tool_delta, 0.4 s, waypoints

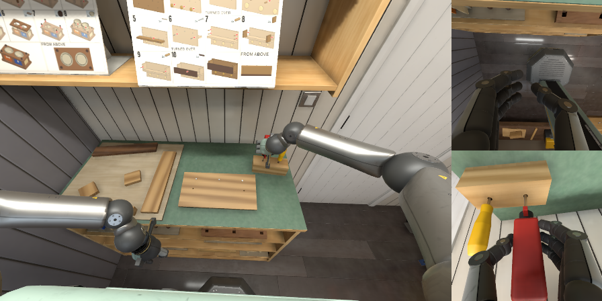R 208 605 574, 9 77 63, -99 0 14, 35, tips 0 -26 144, 23 27 146, 0 27 147, -23 26 147. L -268 739 136, 0 100 0, 100 0 -8, 14, tips 0 16 145, 23 -15 146, 0 -15 147, -23 -15 146. Base. Head 2 47. Camera 1641, 0 73 68, 100 0 0

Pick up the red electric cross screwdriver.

R461500452500500500485t500541477i500475491m500474491r500476491 L499500500500500500501t500501500i500499500m500500499r500500500 B500500500 E499500
